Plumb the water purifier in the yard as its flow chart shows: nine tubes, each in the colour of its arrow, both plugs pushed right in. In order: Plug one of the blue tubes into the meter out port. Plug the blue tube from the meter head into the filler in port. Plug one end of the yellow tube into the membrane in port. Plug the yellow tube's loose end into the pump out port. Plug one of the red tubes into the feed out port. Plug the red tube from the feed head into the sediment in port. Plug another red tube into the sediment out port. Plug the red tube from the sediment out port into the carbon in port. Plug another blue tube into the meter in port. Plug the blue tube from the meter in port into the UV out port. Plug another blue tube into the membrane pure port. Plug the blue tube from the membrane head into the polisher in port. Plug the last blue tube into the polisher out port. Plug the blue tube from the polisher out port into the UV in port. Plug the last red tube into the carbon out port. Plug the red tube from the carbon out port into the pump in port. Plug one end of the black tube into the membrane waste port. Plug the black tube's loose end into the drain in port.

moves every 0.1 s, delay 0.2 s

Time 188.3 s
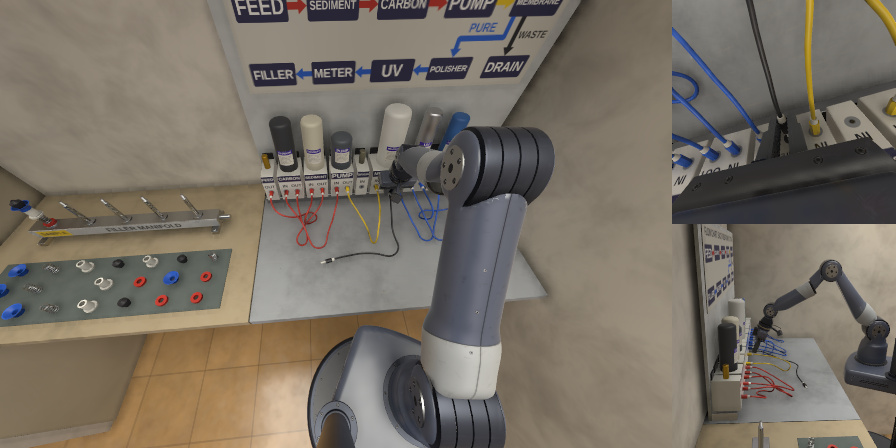C554 R547652395497593536400500492013e548549305 E523554

R499499511
R500499512501500500500
R499499512
R499499513
R499500515503500500500
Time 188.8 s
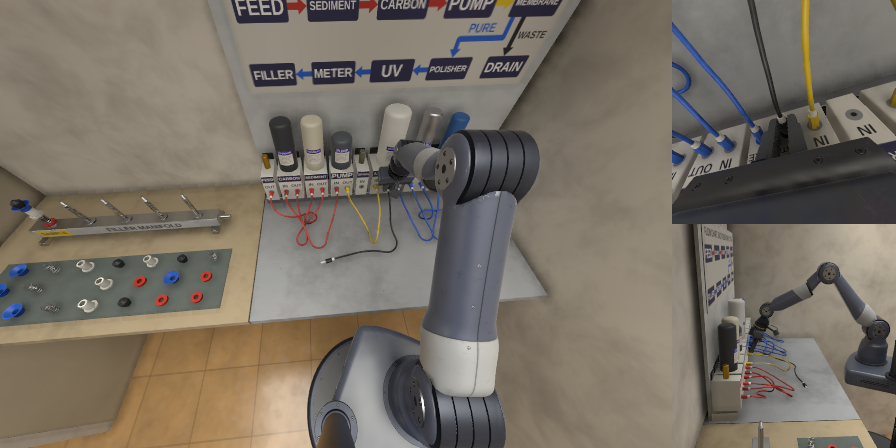C554 R547652400497594534400500492013e547552309 E523554

R499500514
R499500516
hold
R499499514
R500499508
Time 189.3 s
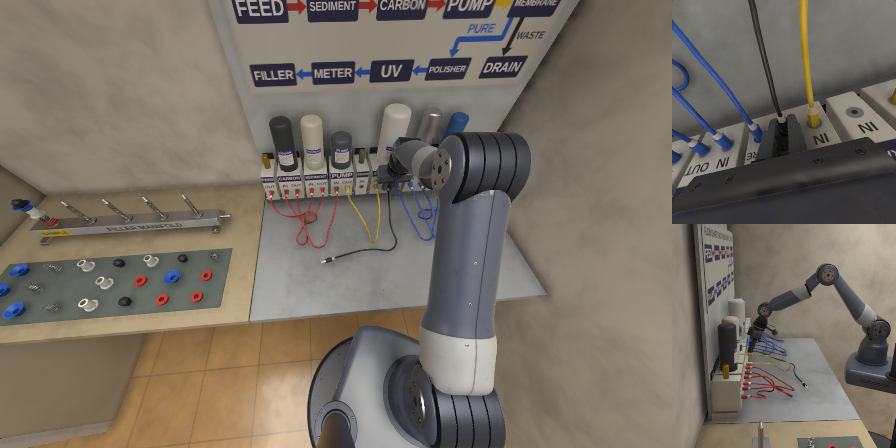C554 R547652401497594533400500491013e547554311 E523554

R500499501504500500500
R501499499
R500498498
R500498498
hold
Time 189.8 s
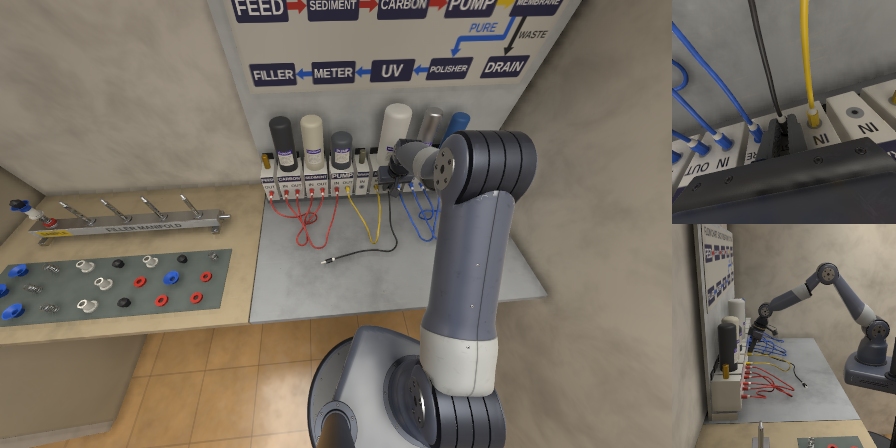C554 R547652400497594535400500491013e547552308 E523554

hold
R501498498501500501515
hold
hold
hold
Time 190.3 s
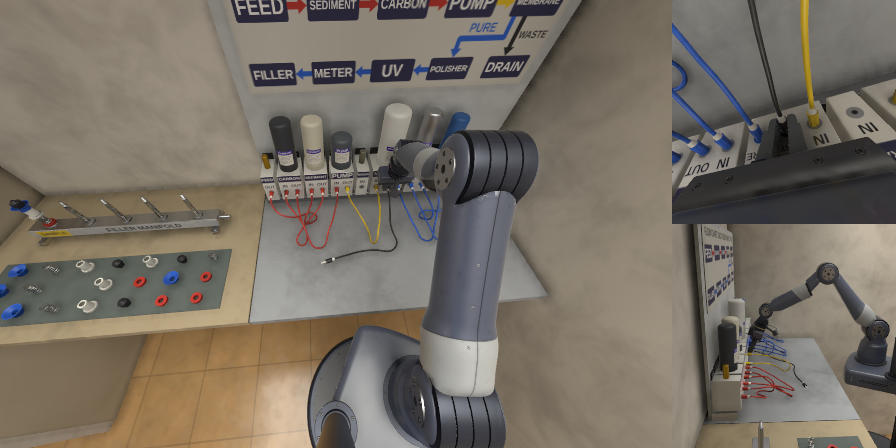C554 R547652400497593536400500491013e547552308 E523554

hold
hold
hold
R500500499500500500500
R500493495500499500500
R499481488500497500500
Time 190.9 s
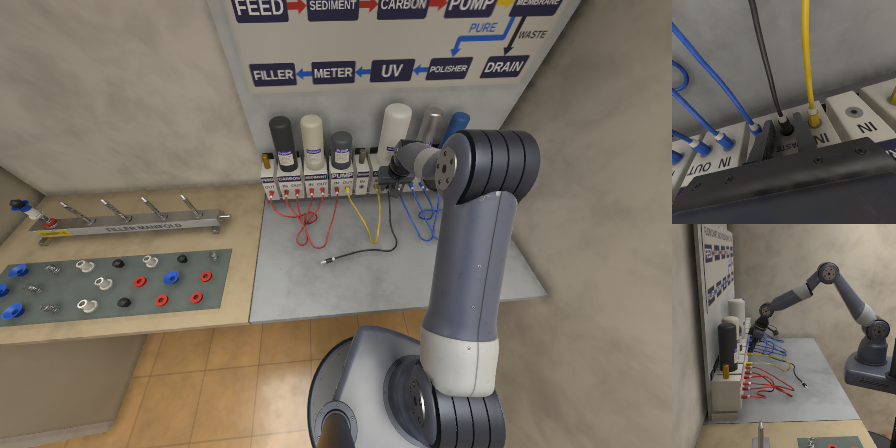C554 R547652400497593536400500491028e547552308 E523554

R496472479500491500500
R490472471500482500500
R483478466500474500503
R477486463500471500500
R471494460500470500500
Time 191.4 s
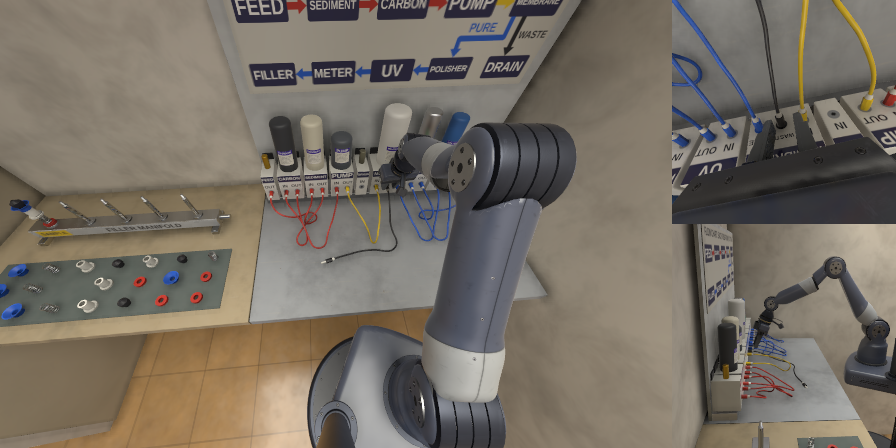C554 R544641390490593535404500472028e548542296 E523554

R466499456500468501500
R463503453500466501500
R462507452500466500500
R460510452500465500500
R460511453500465500500
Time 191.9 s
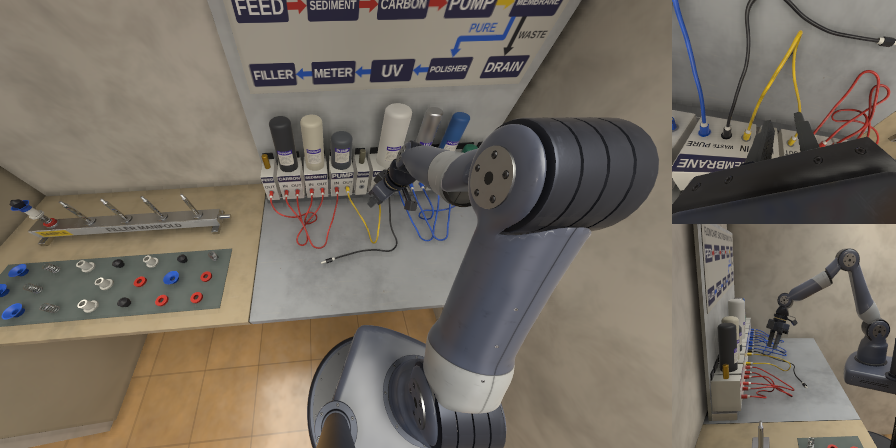C554 R526640366472593523437500422031e544535285 E523554

R462513455499465501500
R463516457499464501500
R467521463500465501500
R473526470500467500500
R481528478500473500500
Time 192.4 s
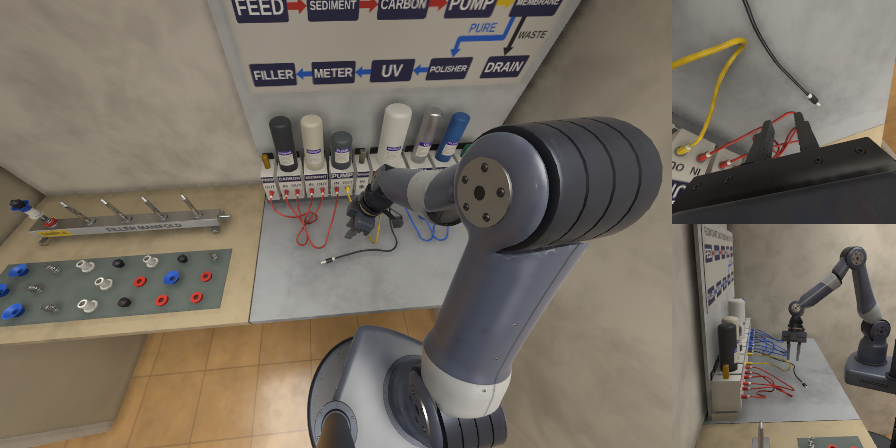C554 R505648342463593501499500400031e537535284 E523554

R489526488500482501500
R496518495500491501500
R499508498
R501501499500500500500
hold
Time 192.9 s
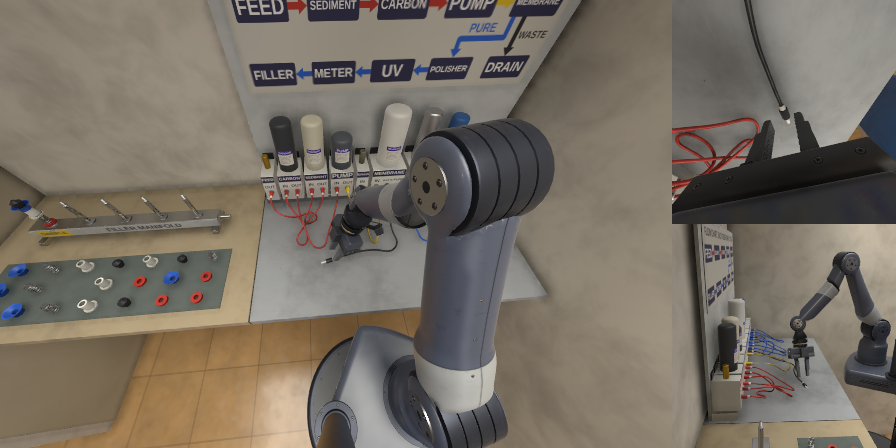C554 R497661334465593488535501406031e532540292 E523554

hold
hold
R497508498500499500500
R494516497500499499500
R494516497
R496510498
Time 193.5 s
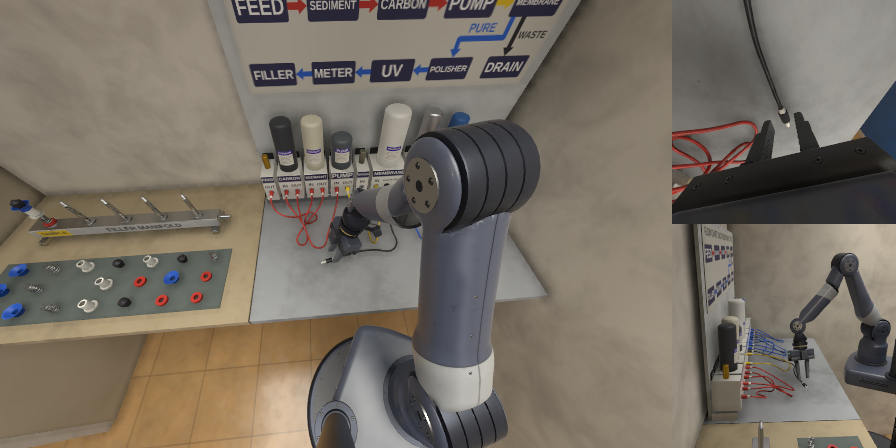C554 R495664334466593487535500406031e530542294 E523554

R498508498
R498507498
R499504498
R500501499500500500469
hold
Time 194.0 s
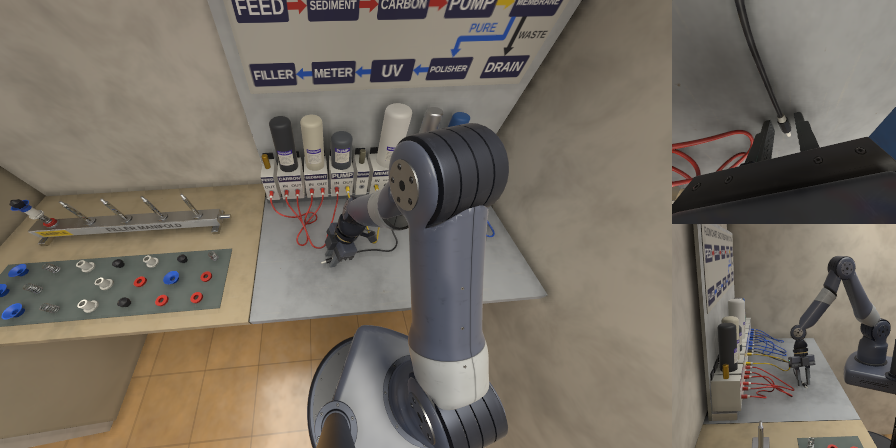C554 R494669333466593487535500406031e528544297 E523554

hold
hold
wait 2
R501498499
R501486500
R502472502500503500500
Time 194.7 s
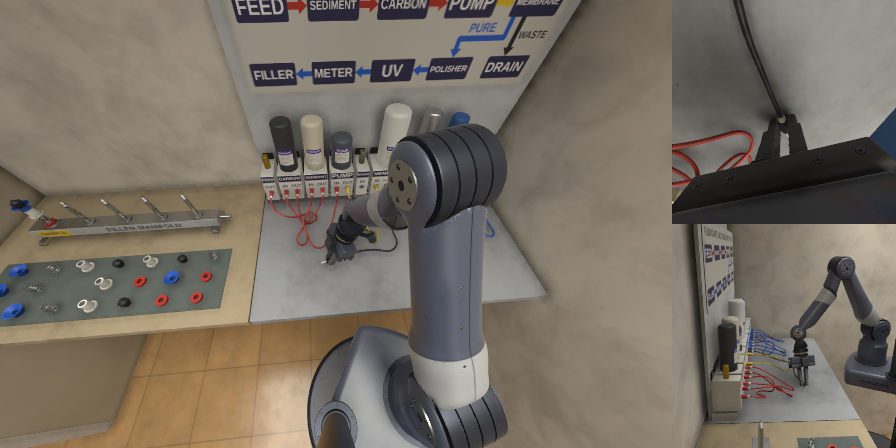C554 R494669333466593487535500406013e528544297 E523554

R506458510500515500500
R511451520500527500500
R517458530501533500500
R522469539500537500500
R525479544500538500500
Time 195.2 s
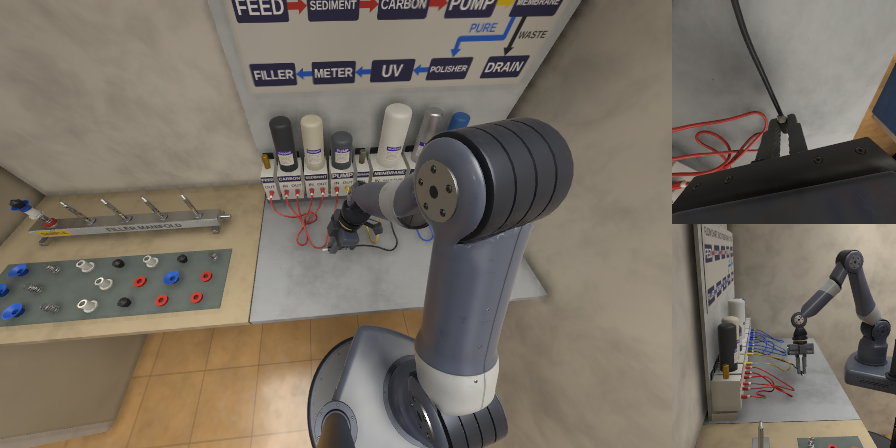C554 R497650340464593497508500400013e535535284 E523554

R527484547500538500500
R527488548501537500500
R527492547501536500500
R525495543500534499500
R522498540500533499500
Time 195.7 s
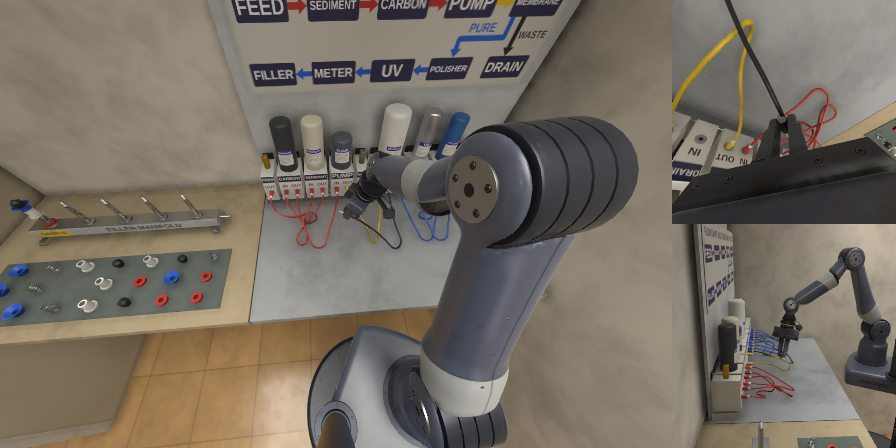C554 R511640365471593521441500419013e539536287 E523554

R520502536501532500500
R517507532501531500500
R514513527500529500500
R510519522500526500500
R506522514501519500500
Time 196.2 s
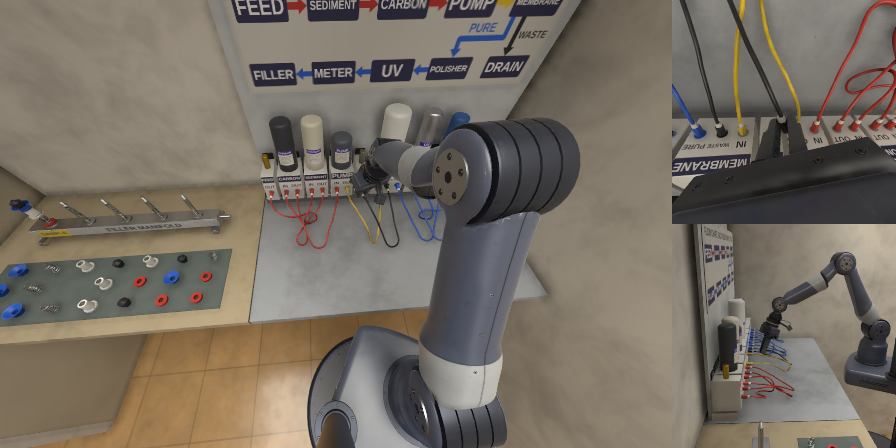C554 R522642385488593534406500467013e538543297 E523554

R503522508501511500500
R501513502
R500503500500501500500
R501499498
hold
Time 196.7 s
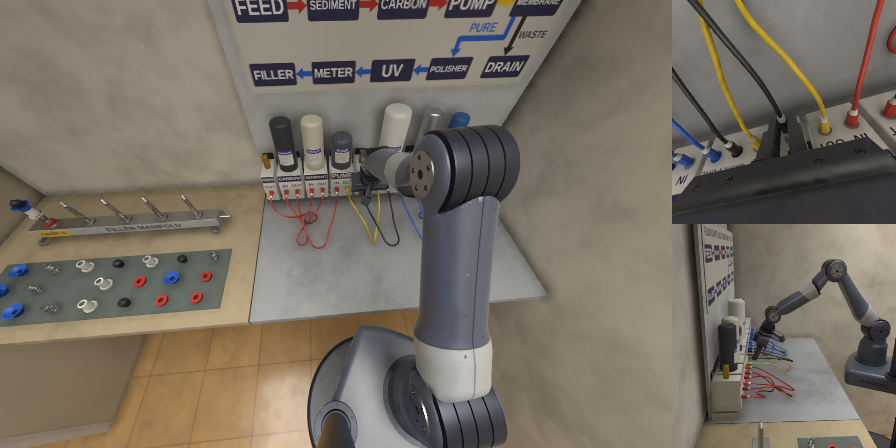C554 R524652391497593536400500491013e537548303 E523554

hold
hold
R500499502
R500499505
R500499507
R500499507
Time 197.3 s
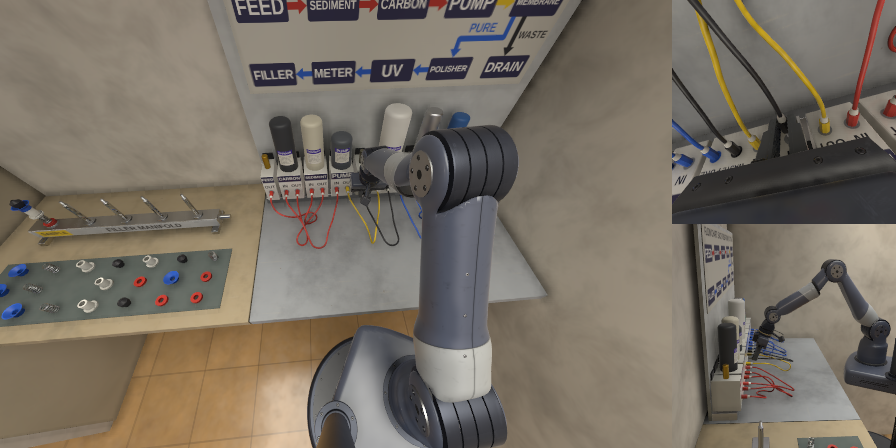C554 R524652393497593536400500491013e537548304 E523554

R500499509
R499499511501500500500
R499499513
R499499514
R499499514503500501500
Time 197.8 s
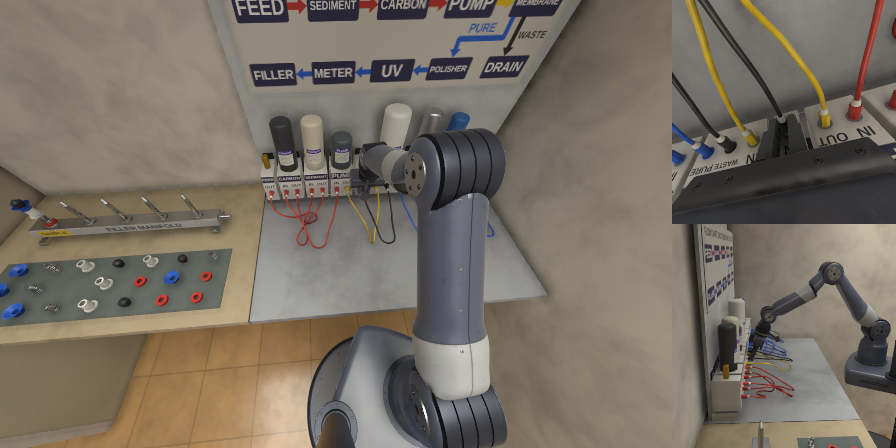C554 R524652397498594535400501491013e536551307 E523554

R499499517
R499499518
R499499516
hold
R499499515
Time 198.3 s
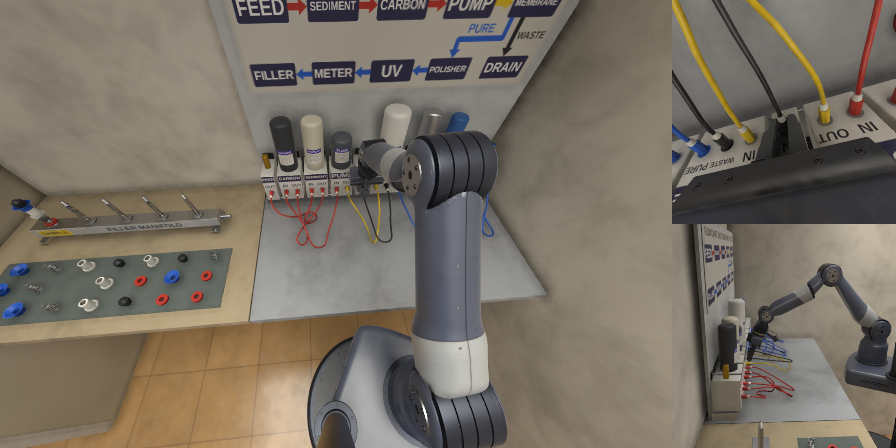C554 R523652399497594534400500491013e536553310 E523554

R500499509
R500498502504500500500
R500498500503500500500
R500498499
R501498499
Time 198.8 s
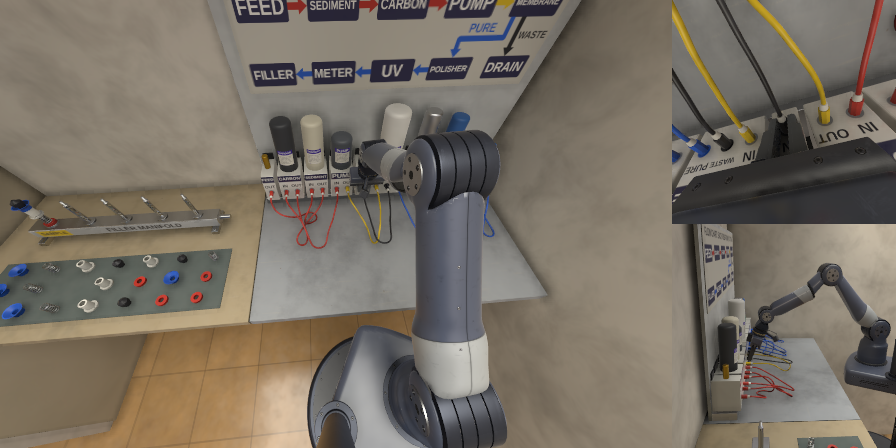C554 R523652398498594534400501491013e536552307 E523554

hold
hold
R500498499501500500515
hold
hold
R501499498
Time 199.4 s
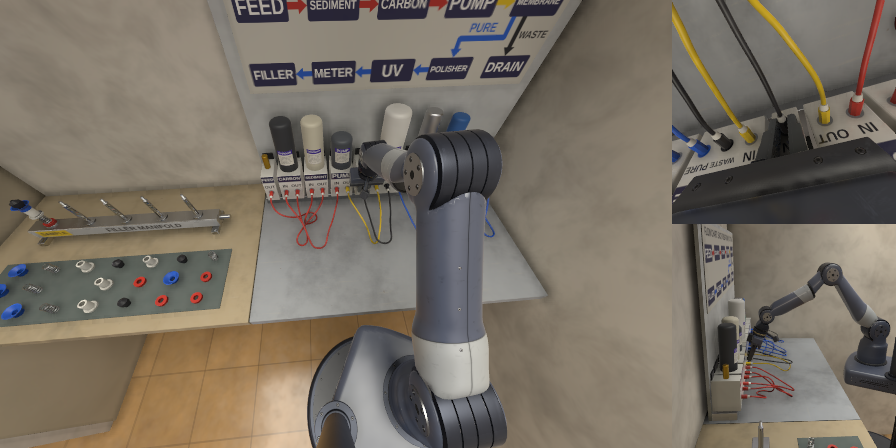C554 R523652398497594535400500491020e536552307 E523554

R502494495
R502483490
R508472482
R516466474
R526468468
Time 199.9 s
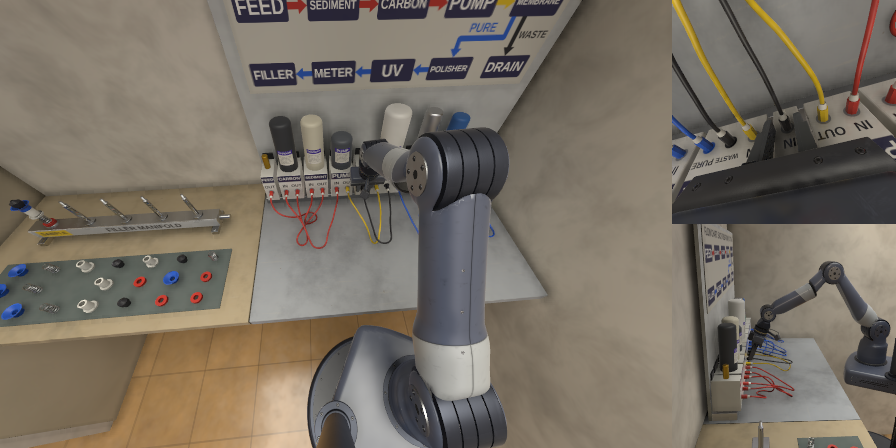C554 R524647395497593536400501491028e537547302 E523554

R535475466
R540483467
R541488468
R535491473
R526494480
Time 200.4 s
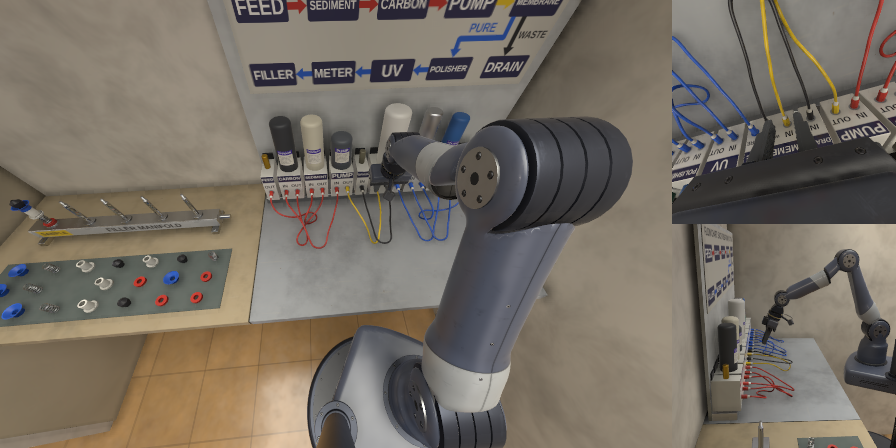C554 R541634378497593536400500491028e546534284 E523554

R516497488
R507499495
hold
hold
hold
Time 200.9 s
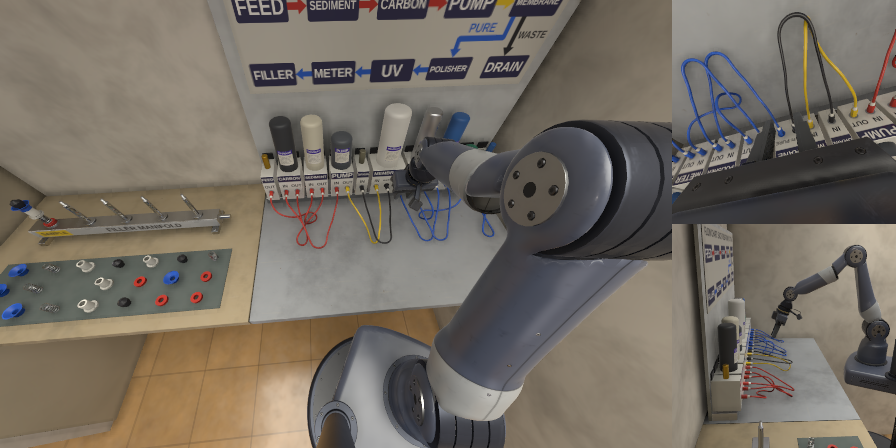C554 R551632371497593536400500491028e548532279 E523554

hold
hold
hold
hold
hold
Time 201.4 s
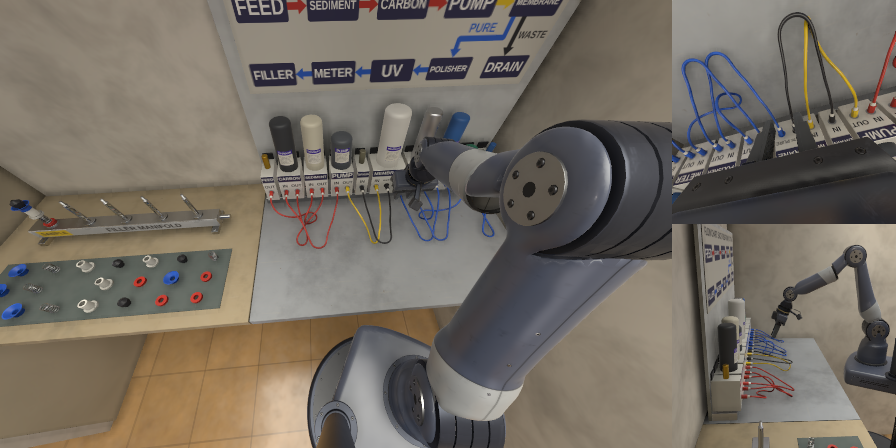C554 R551632371497593536400501491028e548532279 E523554

hold
hold
hold
hold
hold
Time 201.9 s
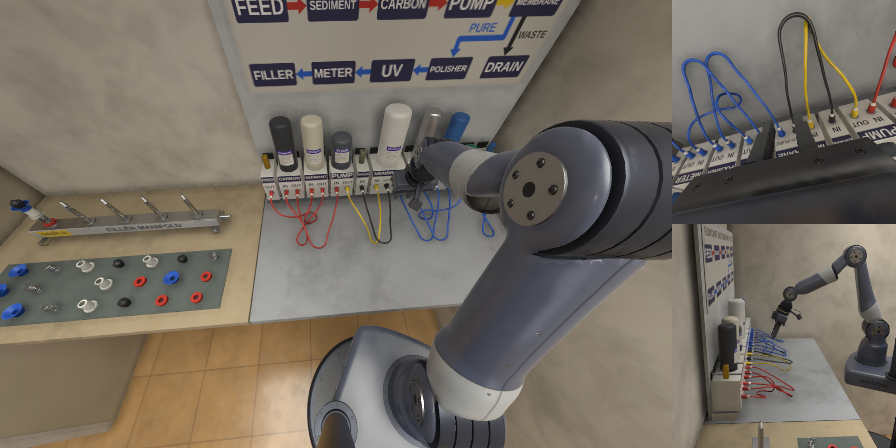C554 R551632371497593536400501491028e548532279 E523554

done
